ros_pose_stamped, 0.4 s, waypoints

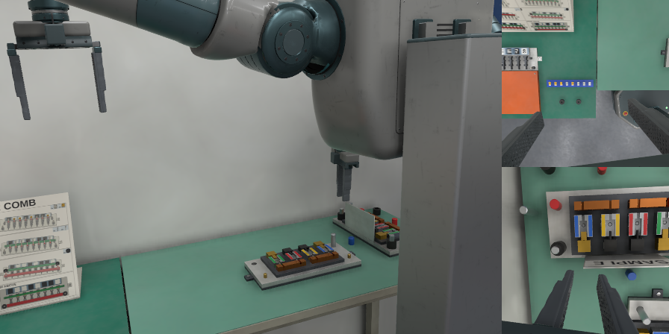R 567 -330 138, 5 -1 -100, -96 29 -5, 36. L 401 528 535, 0 0 -100, 0 -100 0, 128. Base. Camera -500 593 608, 86 -45 -25, -48 -88 -5
right_pose: {position: {x: 0.5669, y: -0.3298, z: 0.1381}, orientation: {x: -0.596, y: 0.803, z: -0.017, w: 0.017}}
right_gripper: {position: 0.0359}
left_pose: {position: {x: 0.4006, y: 0.5283, z: 0.5346}, orientation: {x: 1.000, y: 0.000, z: -0.001, w: 0.001}}
left_gripper: {position: 0.1280}
base: {forward: 0.0000, left: 0.0000, turn_left: 0.000}

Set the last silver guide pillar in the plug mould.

right_pose: {position: {x: 0.6177, y: -0.3927, z: 0.1351}, orientation: {x: -0.825, y: 0.563, z: -0.035, w: 0.018}}
left_pose: {position: {x: 0.4006, y: 0.5285, z: 0.5346}, orientation: {x: 1.000, y: 0.000, z: -0.001, w: 0.001}}
base: {forward: 0.0000, left: 0.0001, turn_left: 0.000}
